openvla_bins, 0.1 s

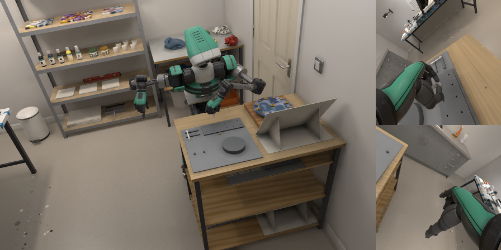R -278 -82 1986, 12 80 59, -14 60 -78, 70, tips 15 -12 123, 16 102 125, 6 44 74, -10 40 66, -22 39 60. L 166 -73 1990, 12 80 59, 94 -28 18, 4, tips 17 -33 107, 18 -59 108, 6 -45 64, -10 -42 57, -22 -41 52. Base. Camera 1246, -12 -80 -59

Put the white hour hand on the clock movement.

128 128 128 128 128 128 185 128 128 128 128 128 128 128 128 128 128 128 128 128 128 128 147 124 130 128 129 129 0 128 128 128 128 128 128 128 128 128 127 127 127 128 128 128 128 128 128
